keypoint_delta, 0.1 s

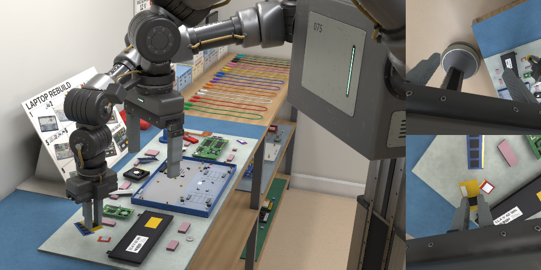R -229 695 1166, 0 100 0, 72 0 70, 15. L -68 396 880, 0 100 0, -62 0 79, 110. Base. Camera 766, 2 37 93, 100 -4 0

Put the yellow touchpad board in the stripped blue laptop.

R541500549510500512494500486 L500500501501500500501499500 B500500500
